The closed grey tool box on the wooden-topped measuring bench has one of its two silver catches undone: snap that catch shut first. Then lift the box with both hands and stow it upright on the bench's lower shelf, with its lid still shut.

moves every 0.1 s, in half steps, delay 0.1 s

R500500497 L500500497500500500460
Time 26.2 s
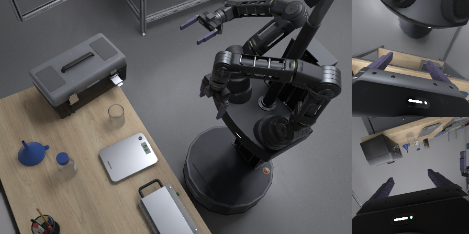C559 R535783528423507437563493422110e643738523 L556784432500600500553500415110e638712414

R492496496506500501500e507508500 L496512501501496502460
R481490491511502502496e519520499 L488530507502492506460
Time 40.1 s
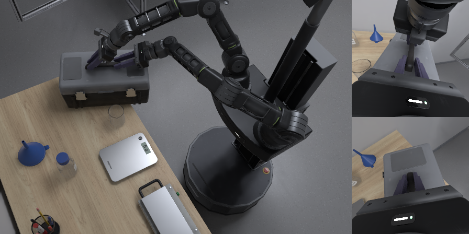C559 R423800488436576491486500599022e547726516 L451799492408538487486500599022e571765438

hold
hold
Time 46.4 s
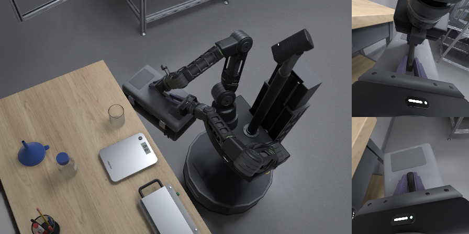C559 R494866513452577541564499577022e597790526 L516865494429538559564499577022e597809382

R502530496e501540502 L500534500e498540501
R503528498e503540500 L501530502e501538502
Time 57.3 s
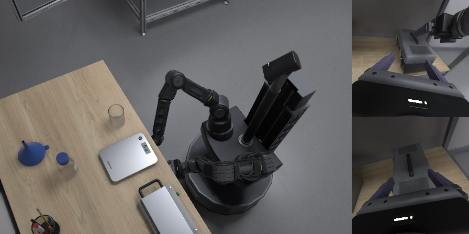C559 R457945424431559458448500585109e524848512 L504950416409538483482500598096e580851388

done
